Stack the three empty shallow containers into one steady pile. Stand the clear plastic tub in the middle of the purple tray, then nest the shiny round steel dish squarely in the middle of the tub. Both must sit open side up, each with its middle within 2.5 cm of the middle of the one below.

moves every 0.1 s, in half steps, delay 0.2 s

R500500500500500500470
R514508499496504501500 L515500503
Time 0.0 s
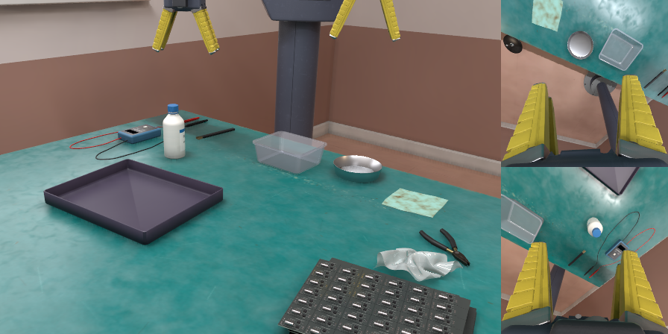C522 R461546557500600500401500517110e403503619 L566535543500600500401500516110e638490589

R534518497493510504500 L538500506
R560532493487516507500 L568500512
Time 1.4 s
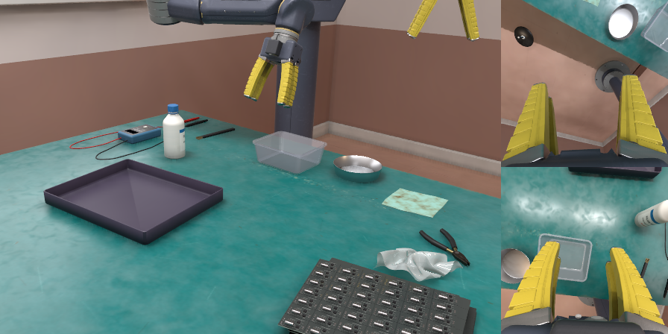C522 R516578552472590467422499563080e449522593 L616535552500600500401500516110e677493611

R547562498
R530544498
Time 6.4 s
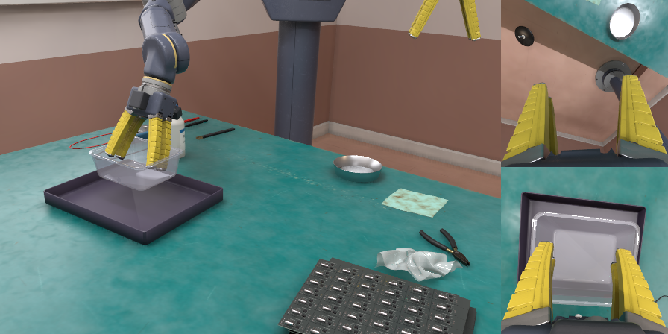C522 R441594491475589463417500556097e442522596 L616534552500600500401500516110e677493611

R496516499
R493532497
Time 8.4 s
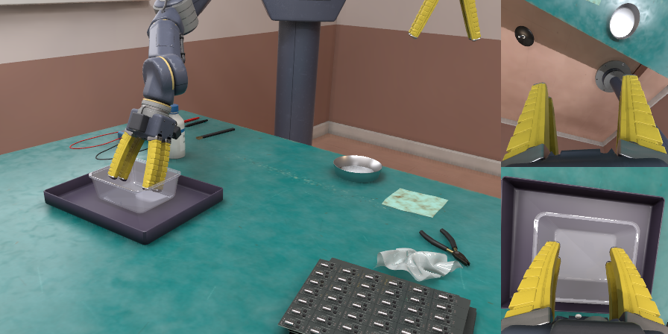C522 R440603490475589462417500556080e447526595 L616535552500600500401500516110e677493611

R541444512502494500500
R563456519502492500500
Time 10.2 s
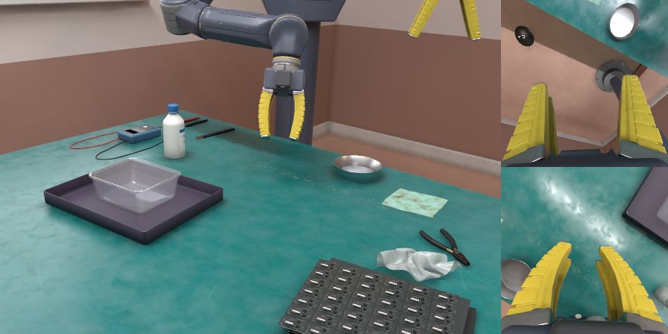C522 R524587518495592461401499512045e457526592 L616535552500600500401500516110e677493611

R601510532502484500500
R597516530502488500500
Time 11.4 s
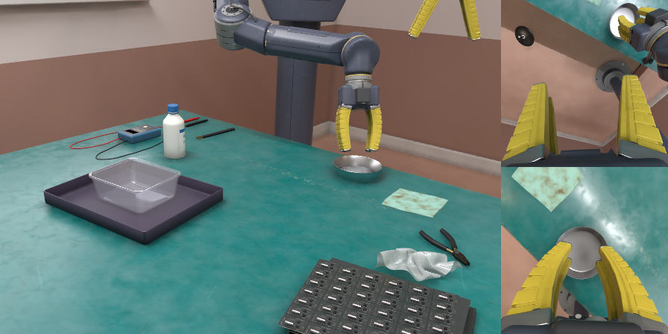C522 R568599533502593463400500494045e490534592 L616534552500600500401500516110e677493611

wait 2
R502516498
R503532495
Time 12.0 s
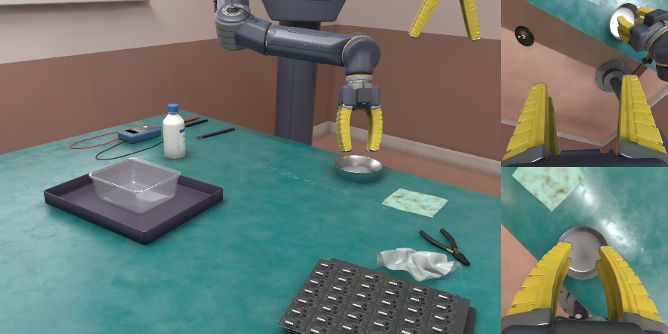C522 R569601533502593463400500494045e491536592 L616534553500600500401500516110e677493611

R502540498
R502530500500500500524
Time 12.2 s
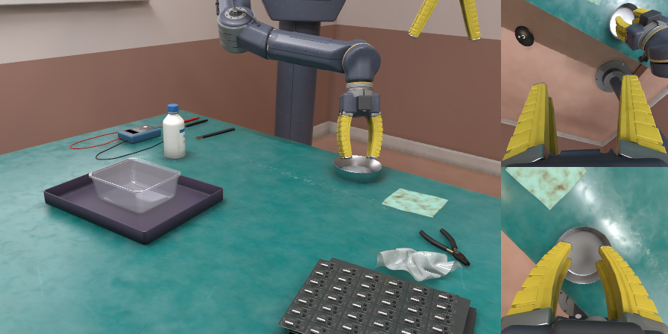C522 R569606532502593463400500494045e493538594 L616535553500600500401500516110e677493611

R500516500
R500508500
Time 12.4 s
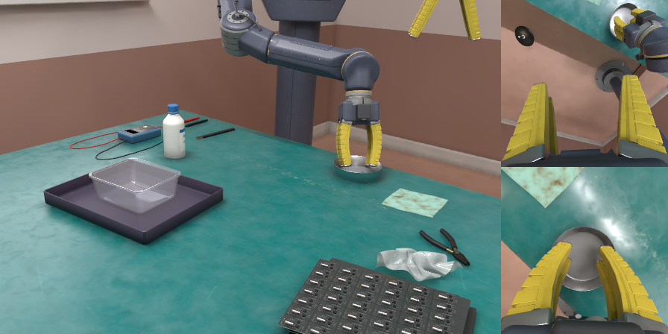C522 R569610532502593463400500494045e494539595 L616535552500600500401500516110e677493611

hold
hold
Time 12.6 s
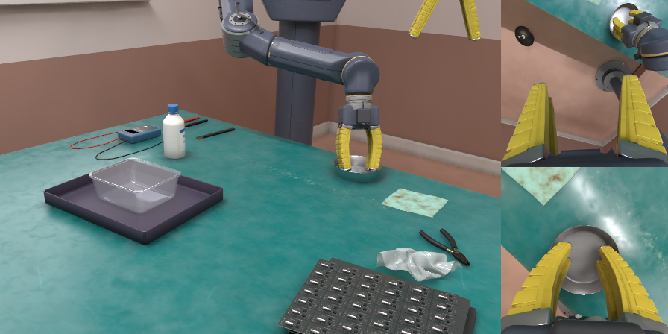C522 R569612532502593463400500494048e494540595 L616534552500600500401500516110e677493611

hold
hold
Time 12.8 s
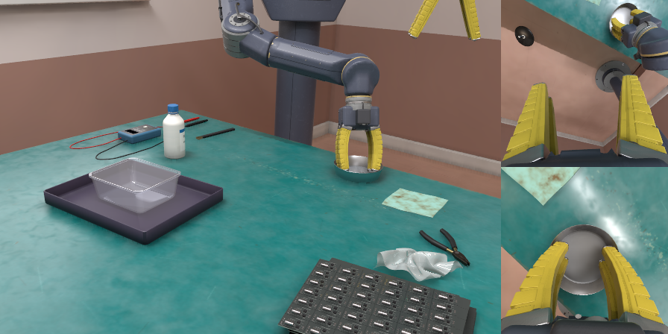C522 R569612532502593463400500494061e494540595 L616534553500600500401500516110e677493611

R500482500
R498460498
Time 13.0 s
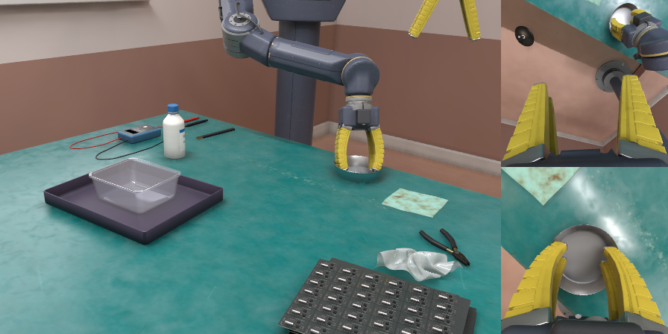C522 R569612532502593463400500494062e494540595 L616534552500600500401500516110e677493611

R489440494e473470481
R478436492e465466481
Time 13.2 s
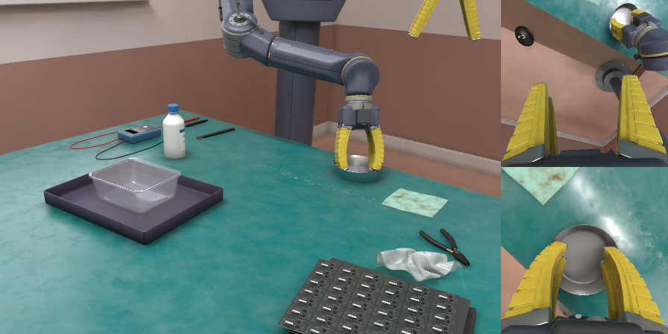C522 R569609532502593463400500494062e493538594 L616535552500600500401500516110e677493611

R456440485500502500500e451468482
R434448479500506500500
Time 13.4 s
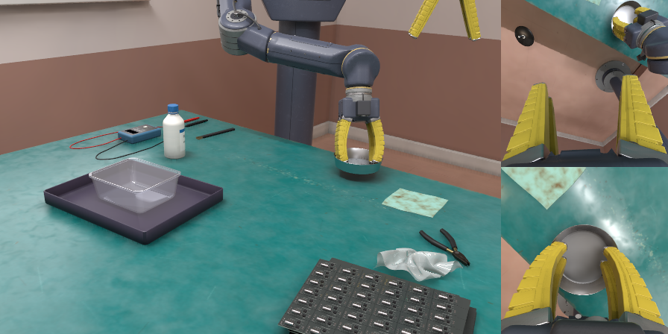C522 R568603531502593463400500494062e489535592 L616534552500600500401500516110e677493611

R415458473500506500500
R405464469500506500500
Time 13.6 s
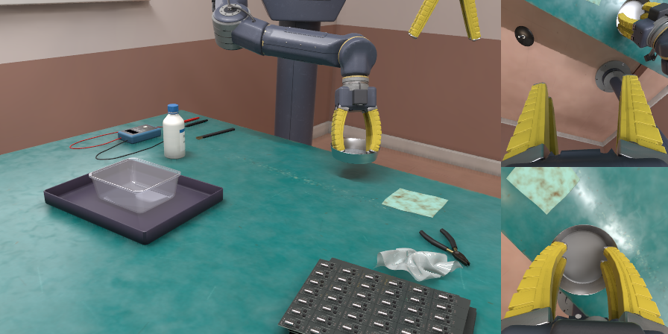C522 R562597530502593462400500495062e483532591 L616534553500600500401500516110e677493611

R399470466502506500500
R399474466502506500500
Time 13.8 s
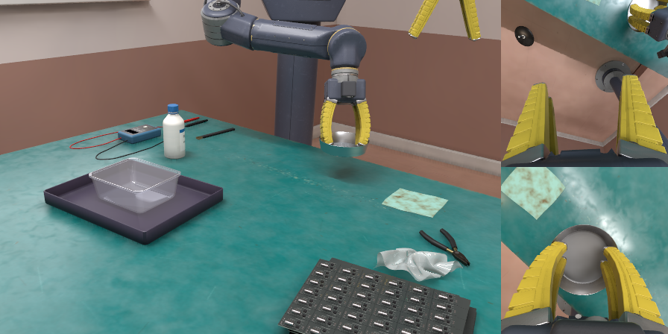C522 R553593527501593462400500497062e475530590 L616534552500600500401500516110e677493611

R399480466500508500500
R399486466500508500500
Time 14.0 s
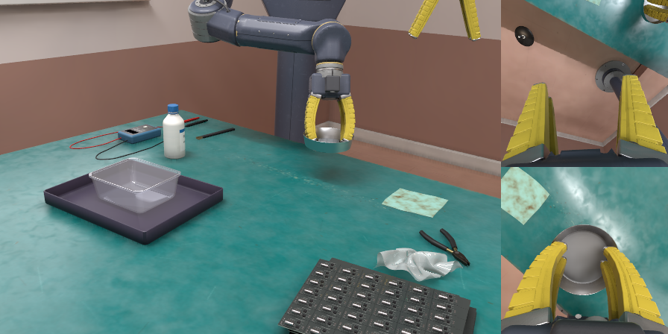C522 R542590523500593463400500500062e467528590 L616535552500600500401500516110e677493611

R395494467500508500500e437484509
R392498466500508500500
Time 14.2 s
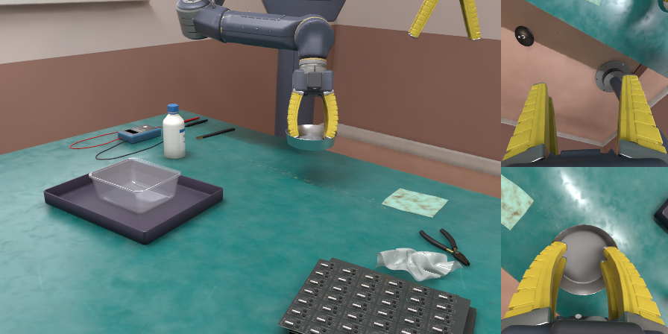C522 R532588520499593462400500502062e460527591 L616534553500600500401500516110e677493611

R393500468500508500500
R395500467500508500500
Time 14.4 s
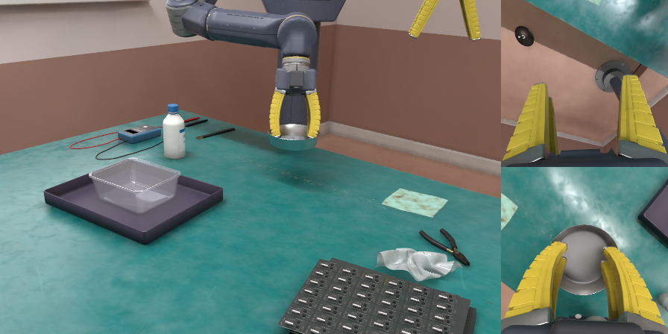C522 R521587516498593463400500505062e453525593 L616535552500600500401500516110e677493611

R394500465500508502500
R395500467500508502500
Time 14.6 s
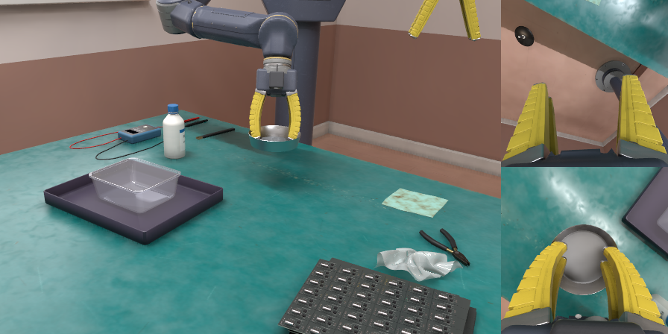C522 R509587513497593463400501508062e447525594 L616535552500600500401500516110e677493611

R392498466500508500500
R393500468500508500500
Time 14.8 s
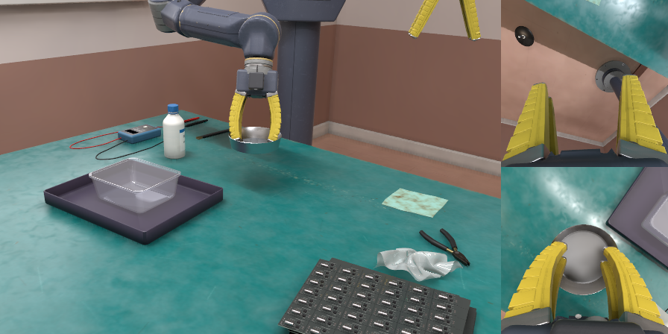C522 R498587509496593463401500511062e443524596 L616534552500600500401500516110e677493611

R395500467498508500500
R397500467498508500500
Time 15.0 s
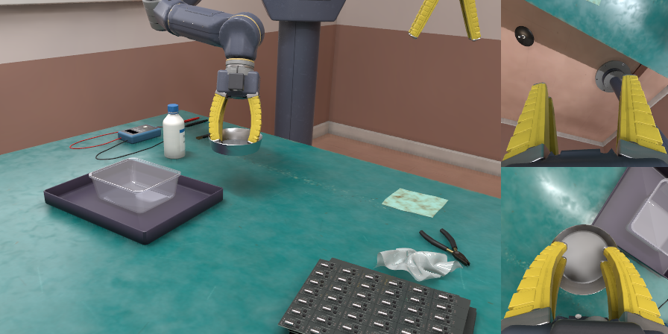C522 R487587505495593463401500514062e440523597 L616534553500600500401500516110e677493611

R397502467500508500500e480486504
R403502468500506500500
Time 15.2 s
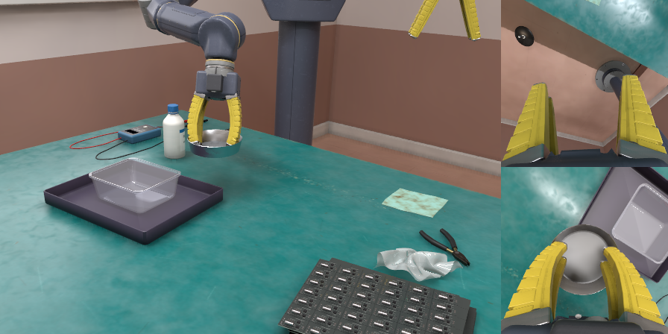C522 R476587502494593463401500517062e437522598 L616535552500600500401500516110e677493611

R406506471498504500500
R412508472498504500500
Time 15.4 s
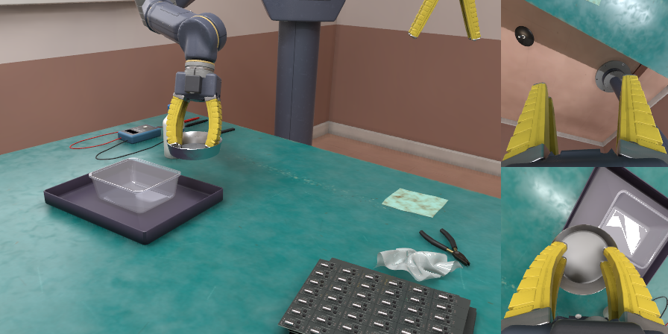C522 R465588498493593464402500519062e436521598 L616534552500600500401500516110e677493611

R415510473
R425506475
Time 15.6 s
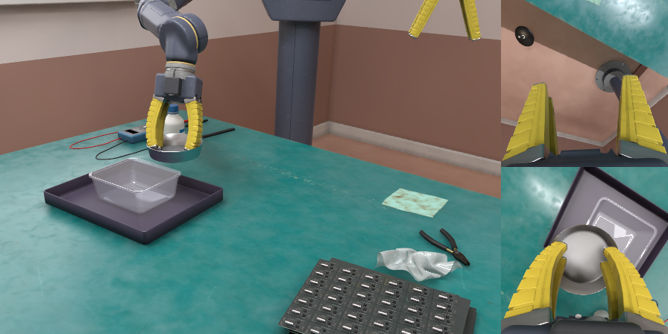C522 R455588495493593464402500520062e436521598 L616534553500600500401500516110e677493611

R441506482498502502500
R460504486
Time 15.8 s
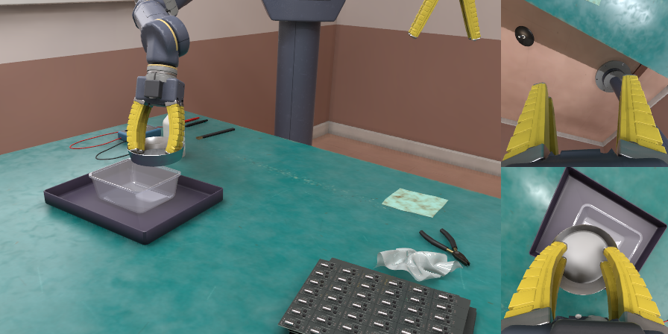C522 R447589492493593464402500521062e437520597 L616535552500600500401500516110e677493611

R480502492
hold
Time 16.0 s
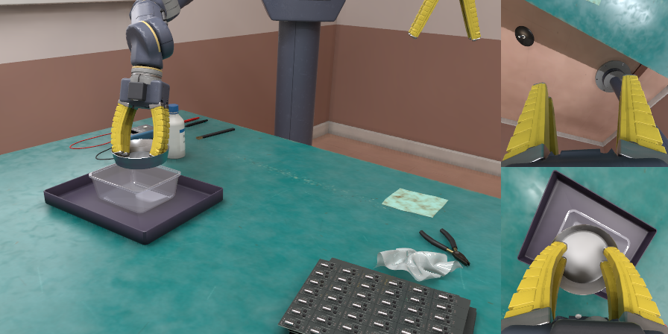C522 R441590491492593464402500522062e438520597 L616534553500600500401500516110e677493611

hold
hold
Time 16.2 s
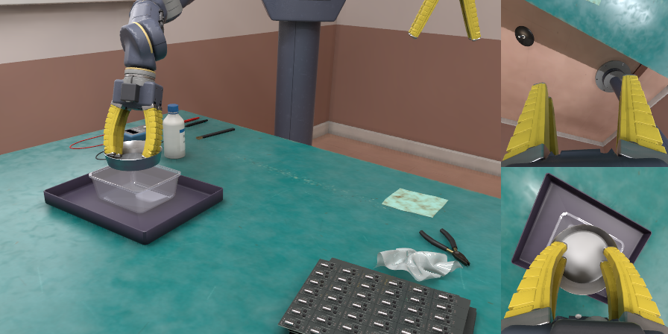C522 R439590490492593464402500522062e439520596 L616534552500600500401500516110e677493611

R500516500
R500534500
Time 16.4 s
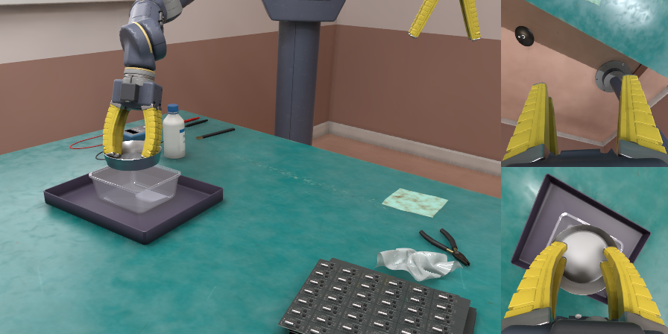C522 R439590490491593463402500522062e439520596 L616534552500600500401500516110e677493611

R500548500
R500548500
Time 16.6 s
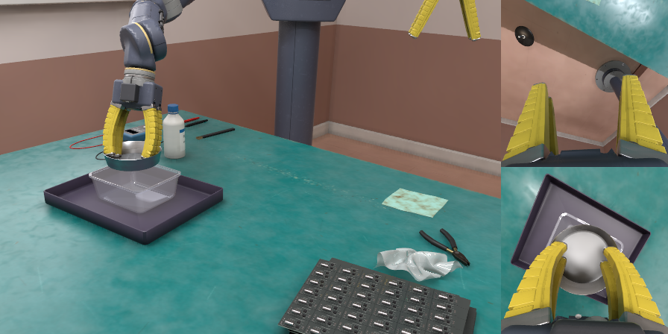C522 R439592490491593463402500522062e441521596 L616534553500600500401500516110e677493611

R500542500
R500534500500500500500
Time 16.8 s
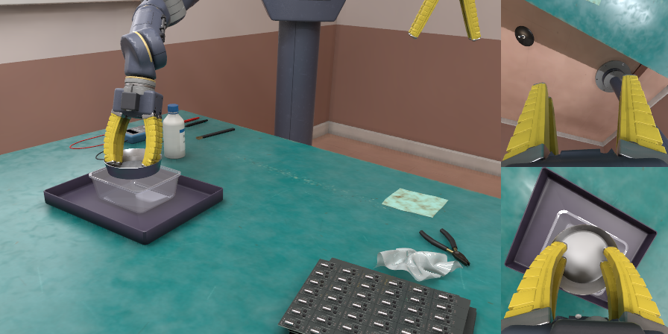C522 R439597490492593464402500522062e444523595 L616535552500600500401500516110e677493611

R502522500
R500516500
